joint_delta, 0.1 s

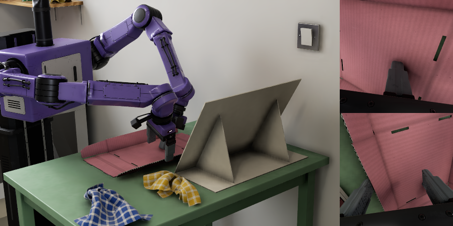R joints 93 12 78 54 -26 -102 1, 572 -31 57, -27 28 -92, -88 32 35, 94. L joints 128 9 20 93 19 -51 -3, 503 87 15, -13 -40 -90, 30 85 -43, 0. Torso joints 662. Base. Camera 1570 -1428 685, -54 79 -28, 83 56 -3

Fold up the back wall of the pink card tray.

R495490502485514489499500 L483496498494496513495500 T499 B500500500
